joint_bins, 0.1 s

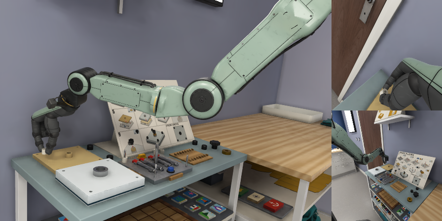R joints -35 33 64 -10 -59 17, 688 402 60, 4 2 -100, 94 34 4, 3, tips 19 40 148, 21 70 150, 8 55 76, -13 52 68. Torso joints 706. Base. Camera -178 691 377, 73 -66 -19, -65 -75 9

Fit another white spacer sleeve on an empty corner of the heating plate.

129 131 122 129 131 127 0 128 128 128 128 128 128 128 128 128 128 128 128 128 124 128 128
